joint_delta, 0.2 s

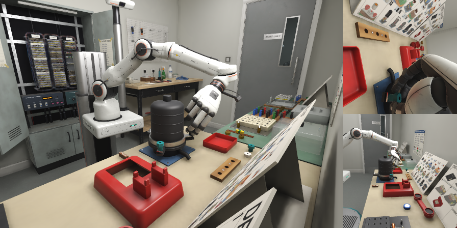R joints -30 47 64 -82 119 34, 636 153 88, -45 -36 -82, 62 -78 0, 18, tips 21 48 176, 35 87 179, 9 87 178, -14 57 91, -30 55 83. Torso joints 465. Base. Camera 1123 -361 361, -74 61 -29, 63 77 1

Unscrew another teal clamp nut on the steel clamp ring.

R481427622535342537484t502514496i498490497m499492498r500500496l501501496
